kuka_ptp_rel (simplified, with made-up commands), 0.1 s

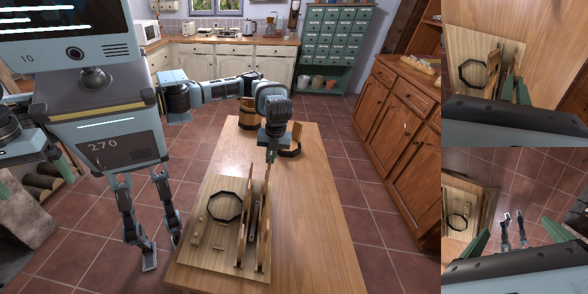R joints 127 28 -67 103 -70 115 -98, 417 -113 1185, 0 0 -100, 0 -100 0, 110. L joints 111 97 -82 114 93 -96 165, 342 525 997, -1 0 -100, 53 84 0, 8. Torso joints 436. Base. Camera 836 159 1510, -75 26 -61, 34 94 -2

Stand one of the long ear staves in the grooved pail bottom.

L: PTP_REL {A1 0.62, A2 -0.09, A3 1.41, A4 -0.14, A5 0.75, A6 -1.89, A7 0.05}
L: GRIP(0.5)
